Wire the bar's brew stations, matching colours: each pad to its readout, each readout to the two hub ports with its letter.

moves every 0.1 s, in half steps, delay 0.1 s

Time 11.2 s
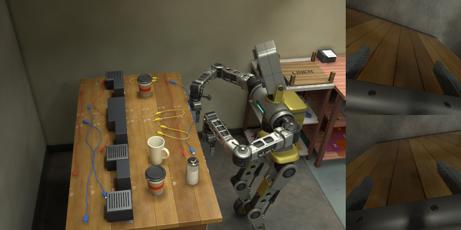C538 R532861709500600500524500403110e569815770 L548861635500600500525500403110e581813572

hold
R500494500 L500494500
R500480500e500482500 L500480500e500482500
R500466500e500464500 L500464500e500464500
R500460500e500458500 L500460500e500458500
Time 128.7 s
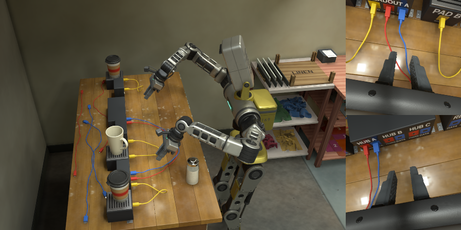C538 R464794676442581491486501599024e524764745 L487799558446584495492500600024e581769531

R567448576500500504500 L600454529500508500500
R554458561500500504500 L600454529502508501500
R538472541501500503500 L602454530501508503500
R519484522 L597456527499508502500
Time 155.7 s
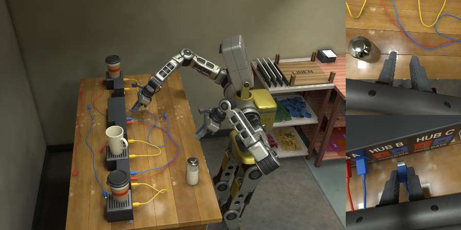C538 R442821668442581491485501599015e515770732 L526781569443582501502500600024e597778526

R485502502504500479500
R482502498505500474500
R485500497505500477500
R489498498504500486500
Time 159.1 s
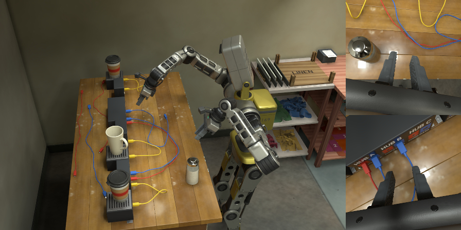C538 R460801663450585516531500595031e520755718 L526781569443582501502500600024e597778526

R614512471505560510500e523462434
R613530472508562510500e520472425
R603546476509560508500
R588558478507554507503
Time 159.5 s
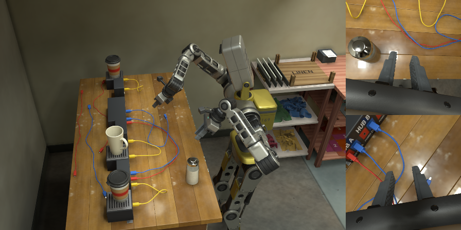C538 R484806657457579542570500572031e524749702 L526781569443582501502501600024e597778526

R565556484507544504500e512502429
R539542492505530503500e515498448
R519524496502516501500e507502474
hold
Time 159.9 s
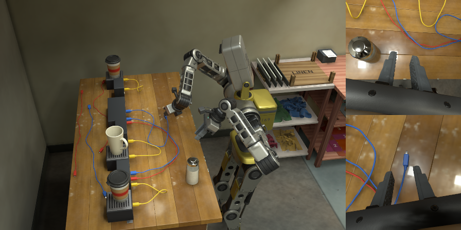C538 R493815655465576555584500554034e526750691 L526781569443582501502500600024e597778526

hold
R500500500500500500500
hold
hold
R497506505
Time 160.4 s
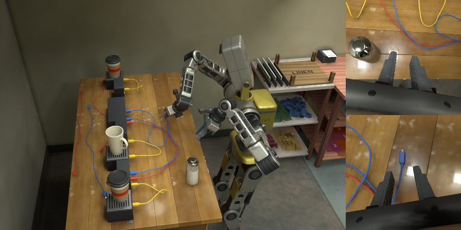C538 R494815655466577555585500553034e526750691 L526781569443582501502500600024e597778526

R491514513
R484526525500498500500
R476536537
R476540537
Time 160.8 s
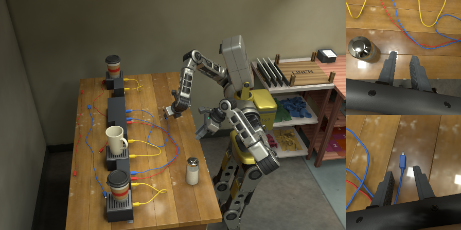C538 R490821660466576555585500553034e523751695 L526781569443582501502500600024e597778526

R482536529
R488526519500498500500
R495516508
R499508502
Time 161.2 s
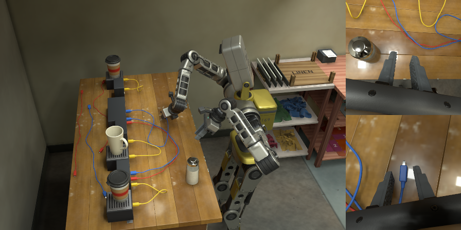C538 R487827664465577554584500554034e521754698 L526781569443582501502500600024e597778526

hold
R500502500
R500502500500500500466
hold
hold
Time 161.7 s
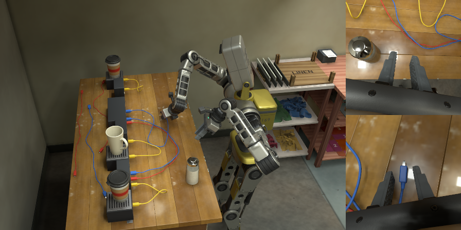C538 R487827664465576554584500554011e521754698 L526781569443582501502500600024e597778526

hold
hold
hold
R502494501
R502484501498498499500
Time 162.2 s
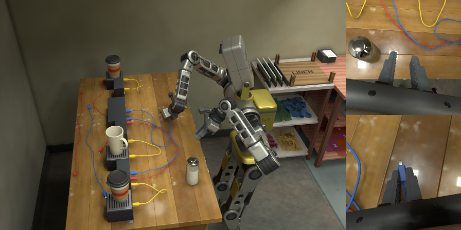C538 R487827664465576554584500554010e521754698 L526781569443582501502500600024e597778526

R499474502496488502500
R497470501494476506500
R497474501487462509500
R498482499482450513500
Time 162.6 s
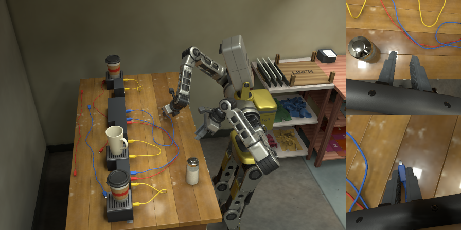C538 R487821664454578543573506568010e524749706 L526781569443582501502500600024e597778526

R498484499481442514500
R498486499482440513500
R499488497479442510500e518506605
R499490497477442507500e520522613
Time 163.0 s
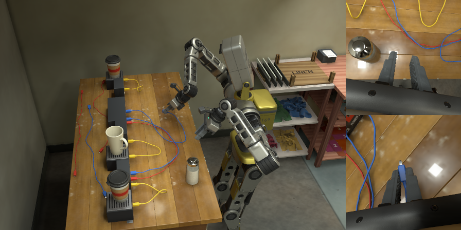C538 R487818664435576506536524590010e528747727 L526781569443582501503500600024e597778526

R499494497476440501500e520542620
R498498496474440495500
R498498496474440493500
R499498497475442494500
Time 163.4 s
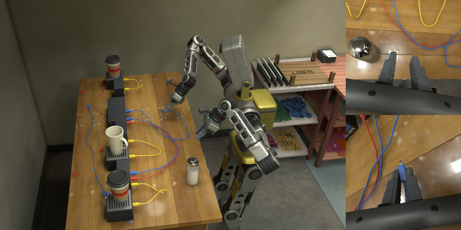C538 R486817663447573458489544589010e533760752 L526781570443582501502500600024e597778526

R501496498476446497500
R501494498476448497500
R503492499475450494500e508582543
R503492499474452493500e498596532
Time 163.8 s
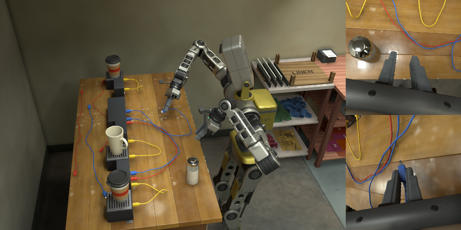C538 R487816663468566432463558573010e537776765 L526781569443582501502500600024e597778526

R503490502467458488500e497584519
R503484502461472480500e500564512
R503478499456484469500e500550507
R504474498454494461500
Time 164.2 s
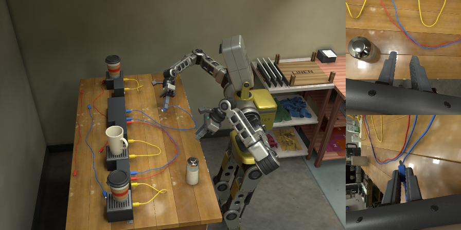C538 R487812663494545411461581544010e536791768 L526781569443582501502500600024e597778526

R502470497453498458500
R501468498453500458500
R500464500453500458500
R500462500452500457500
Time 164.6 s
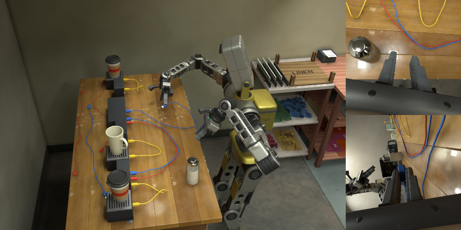C538 R487805663503512401490599511010e537800769 L526781569443582501502500600024e597778526

R501458498452500457500
R500454500453500455500
R500454500455500459500
R500458500460500462500
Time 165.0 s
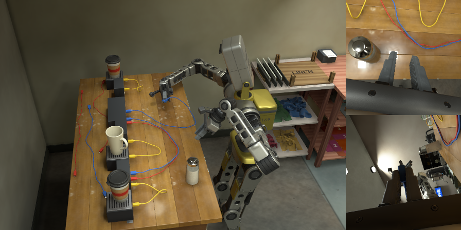C538 R487796663501475403522594476010e537808768 L526781569443582501502500600024e597778526

R500472500473500476500
R500494500495500497500
R503518499518500516500
R503536499534500532500
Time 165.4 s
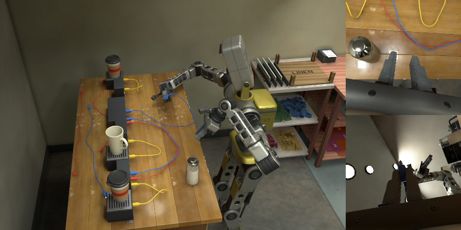C538 R488795663500473404524594474010e538809768 L526781569443582501502500600024e597778526

R500546500545498541500e497460505
R498548499548498543500e493458500
R500548500548500540500e498458503
R500552500548498536500e496462500
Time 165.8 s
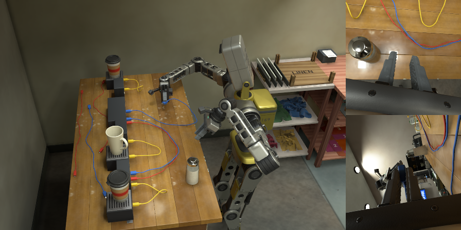C538 R488804663504505400497600505010e537801768 L526781569443582501502500600024e597778526

R500554500547496527500
R500558500545496519500
R500562500544496514500
R500558500542496513500
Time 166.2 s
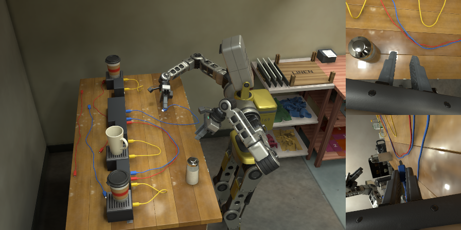C538 R487817663504539408480591537010e534794767 L526781570443582501502501600024e597778526

R500548500534496510500
R502532501523498505500
R502518501512500503500
R500506500506500502500
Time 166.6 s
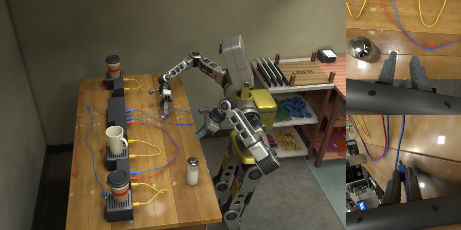C538 R488825663503556417475581554010e532791765 L526781569443582501502500600024e597778526

hold
hold
hold
R500500500500500500510
hold
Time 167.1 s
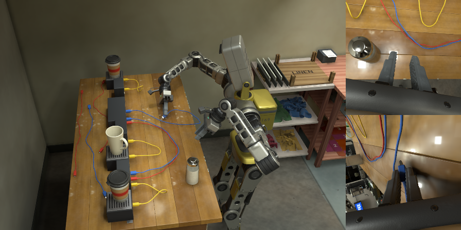C538 R488824663503556417475581554020e532791764 L526781569443582501502500600024e597778526

hold
hold
R500504504500500500500
R499498509
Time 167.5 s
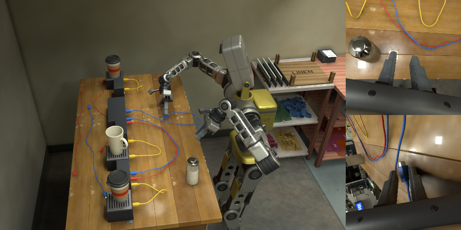C538 R488824663503556417475581554020e532791764 L526781569443582501502500600024e597778526

R499490516
R498476522
R500470522504498505500
R503472521510498511500
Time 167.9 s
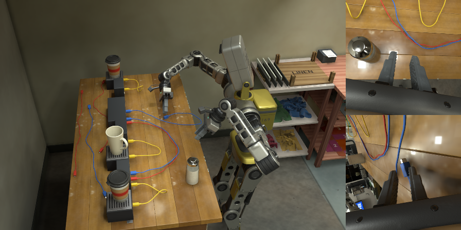C538 R488819668502558419472579555020e534790766 L526781569443582501502500600024e597778526

R508480517516496520503
R512490510523496531500
R516496505529494540500
R517498504534494543500
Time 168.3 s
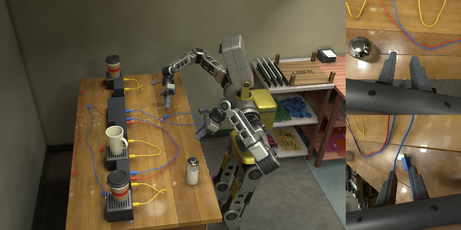C538 R490817670491569428455561565023e537785768 L526781570443582501502500600024e597778526

R518498505536494547503
R517496504535492549500e507466497
R516496505532492547500e506468494
R514496504528494542500
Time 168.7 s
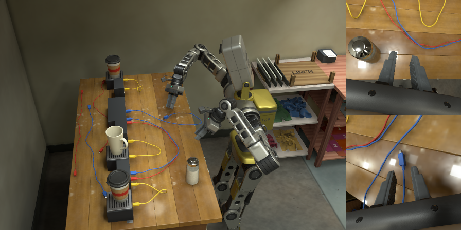C538 R494816671467578447436523574026e539778767 L526781569443582501502500600024e597778526

R511496502523496534500
R506496502515496524500
R504498500509498513500
R502500501504500505500
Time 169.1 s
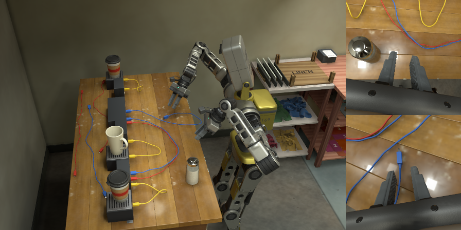C538 R496816671453576456432501573026e538775766 L526781569443582501502500600024e597778526

R500500500
hold
hold
R502500497501502498500
R502502494503504495500
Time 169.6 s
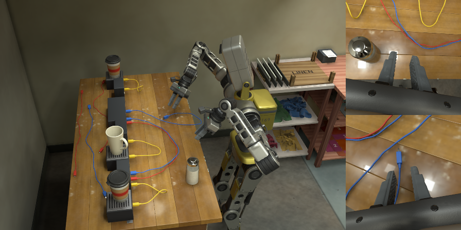C538 R496816671453577457433500574026e538774765 L526781570443582501502501600024e597778526

R502502489505508492500
R503500488507510493500
R505500489506510494500
R503500492503506495500
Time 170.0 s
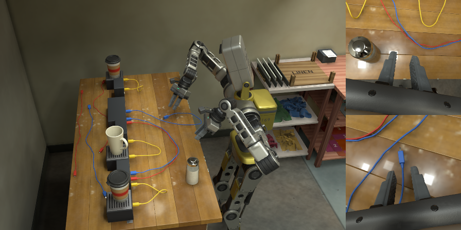C538 R497816669454581464438500578026e534770760 L526781569443582501502500600024e597778526

R500500496502504497500
hold
hold
hold
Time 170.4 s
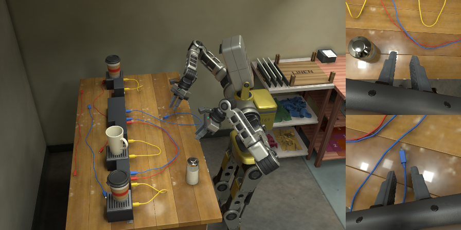C538 R497816668455582465439500579026e533769759 L526781569443582501502500600024e597778526

R493508496
R483518489
R472530480
R467540474
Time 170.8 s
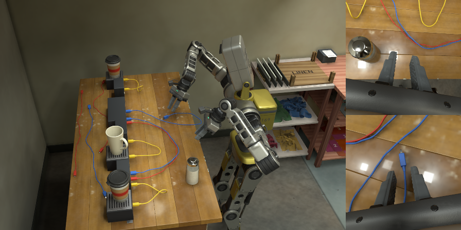C538 R493820666455582465439500579026e530770756 L526781570443582501502500600024e597778526

R472540477e476504475
R479532484
R488520492
R497510498
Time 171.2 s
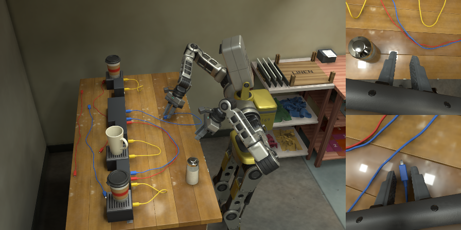C538 R488827662455582465439500579026e525772752 L526781569443582501502500600024e597778526

R500504500
hold
hold
R500500500500502500474
hold
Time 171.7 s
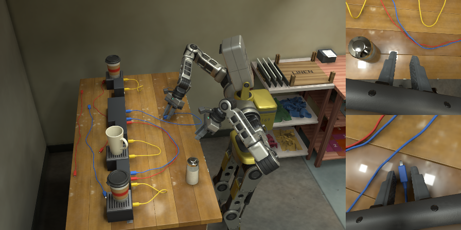C538 R488827662455582465439500580012e525772752 L526781569443582501502500600024e597778526

hold
hold
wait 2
R500492500
R501482503497498498500
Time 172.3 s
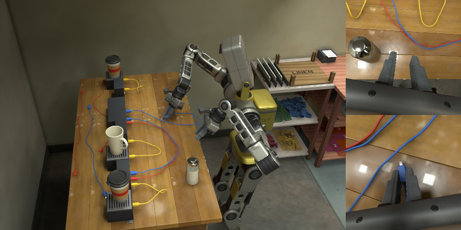C538 R488827662455582465440500580011e525772751 L526781569443582501502500600024e597778526

R499472509490500494500
R498466518481500485500
R495464526469500478500
R495466530458500469500
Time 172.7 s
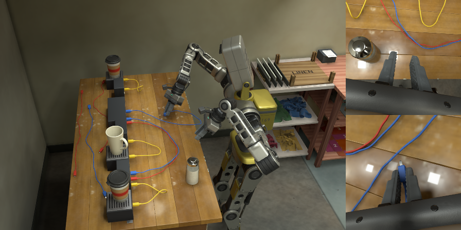C538 R488820665461581456440514579011e531775760 L526781569443582501502500600024e597778526

R497470524453500463500
R499470513450500463500
R501470503450500463500
R501468498451498461500
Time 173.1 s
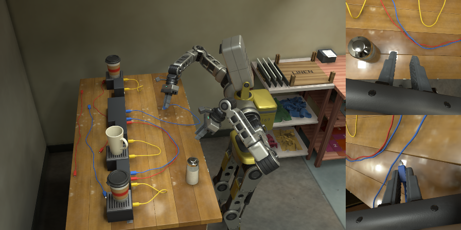C538 R487813669484565426452560563011e538785768 L526781569443582501502500600024e597778526

R501468498449498460500
R501464498448500462500
R501462498448500462500e507526507
R501460498449500460500
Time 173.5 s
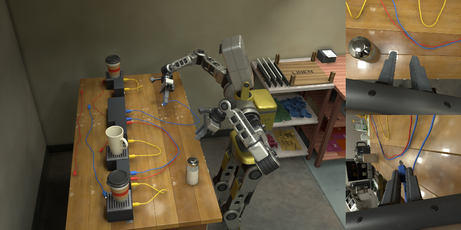C538 R487806669498539408470588538011e539792770 L526781570443582501502500600024e597778526

R501456498449500460500
R501452498449500460500
R500448500449500460500
R500446500448500462500
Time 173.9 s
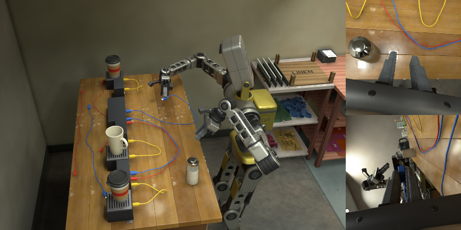C538 R487796669504501400499600501011e540799771 L526781570443582501502500600024e597778526

R502444501448500462500
R502442501448500462500
R500438500448498462500
R500436500449498460500
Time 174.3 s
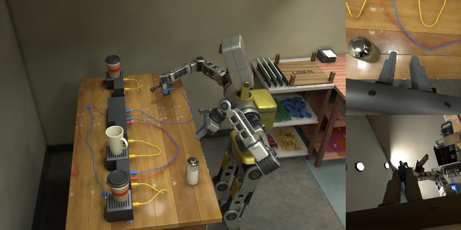C538 R487782669498458409531586459011e540806770 L526781570443582501502500600024e597778526

R499434502453500463500e494522491
R499440502457500467500
R499462502472500480500
R499490502493500493500
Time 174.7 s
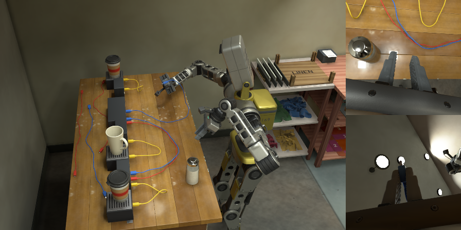C538 R487771669486436425547563438011e538811768 L526781569443582501502500600024e597778526

R500522500516500512500
R501550498537500528500
R501564498548500536500
R500566500550500537500
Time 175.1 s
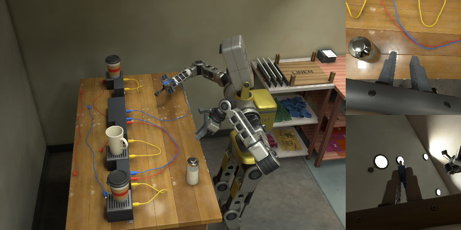C538 R488777669493448415538577449011e540807770 L526781569443582501502500600024e597778526

R500564500549500539500
R501562498551500540500
R501558498550500537500
R500556500549500534500
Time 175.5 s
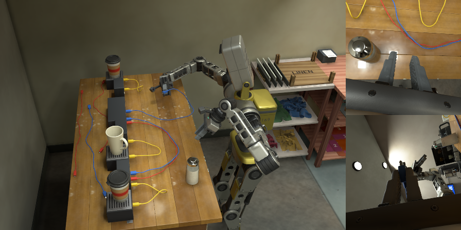C538 R488791669503483402512598483011e540801771 L526781569443582501502500600024e597778526

R498558499545500529500
R498560499539498525500
R501560498536498521500
R501560498534498517500e495480497 Le500500500
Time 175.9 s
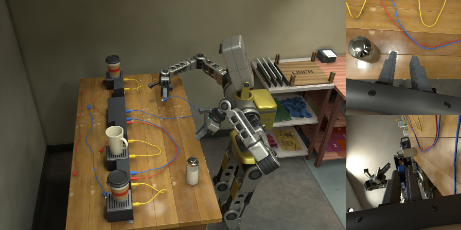C538 R487806669504519402489598519011e539797770 L526781569443582501502500600024e597778526

R500560500532498516500
R500560500534498514500
R499556502532498513500
R499550502529498514500
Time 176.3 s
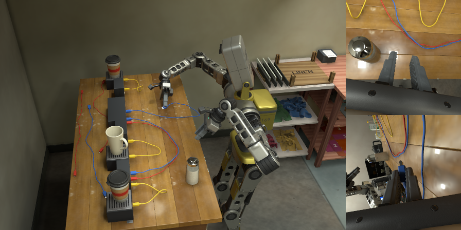C538 R487817669502541409479590539010e537794769 L526781569443582501502500600024e597778526

R502536501521498511500
R502524501513500506500
R500510500506500502500
R500504500
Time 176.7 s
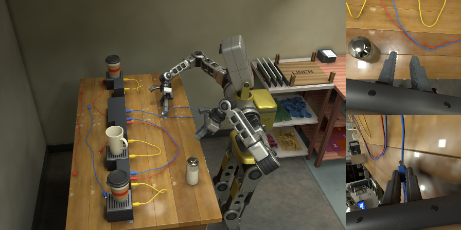C538 R487824669500553415473582551010e536793768 L526781569443582501502500600024e597778526

hold
R500500500
R500498500500500500510
hold
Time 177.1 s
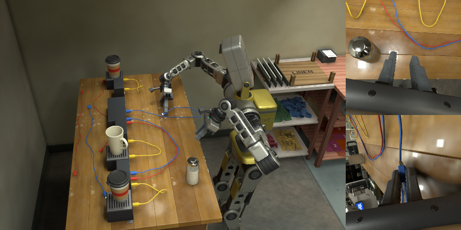C538 R487825669500553415473582551013e536793768 L526781569443582501502500600024e597778526

hold
hold
hold
R498500506
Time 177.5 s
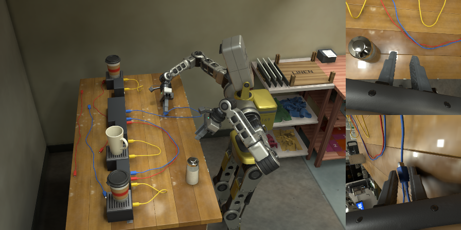C538 R488824669500553415473582551020e536793768 L526781569443582501502500600024e597778526

R498494511
R500482519
R502470523501500503500
R500456522506500509500
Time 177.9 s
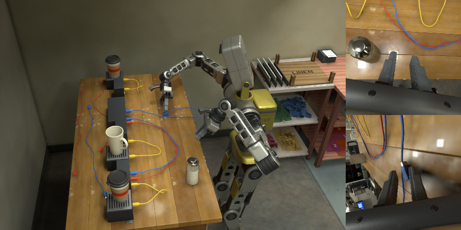C538 R487820673500553415473581551020e539792770 L526781569443582501502500600024e597778526

R501442520513500513500
R503426514523500524500
R509416508531500534504
R518420502536500540500e505442492
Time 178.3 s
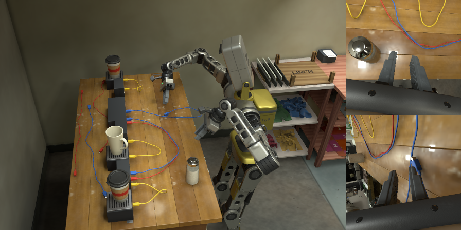C538 R488805676489565425459566563024e540785770 L526781570443582501502500600024e597778526

R527440498538498541500
R533488500538498544500
R531534501538500544500
R519568503536500540500
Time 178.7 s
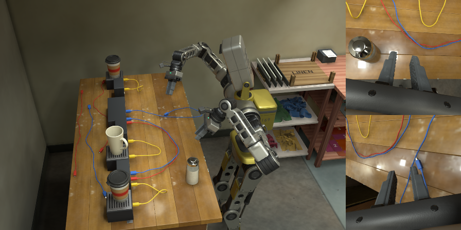C538 R494800676469576444444533576024e542777769 L526781569443582501502500600024e597778526

R509580504532500535503
R503564502523498527500
R502540501514498519500
R502520501506500509500
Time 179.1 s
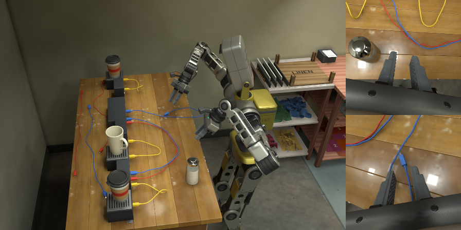C538 R496814676450577460440503580027e541777768 L526781569443582501502500600024e597778526

hold
hold
hold
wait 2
R498482499501496498500
